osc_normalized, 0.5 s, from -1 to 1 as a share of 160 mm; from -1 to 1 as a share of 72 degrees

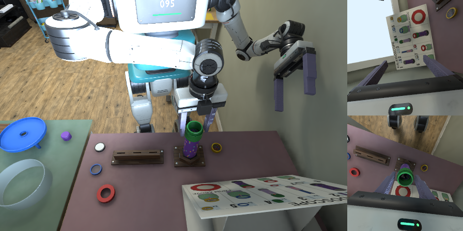R 479 15 923, 0 0 -100, 3 100 0, 69. L 505 307 1020, 84 -38 -39, -38 11 -92, 128. Base. Camera 786 -145 1386, -62 18 -76, 24 97 3

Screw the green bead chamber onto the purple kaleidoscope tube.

[0.000, 0.000, 0.000, -0.004, -0.003, 0.035, 0.20, 0.000, 0.000, 0.000, 0.000, 0.000, 0.000, -1.00, 0.000, 0.000, 0.000]
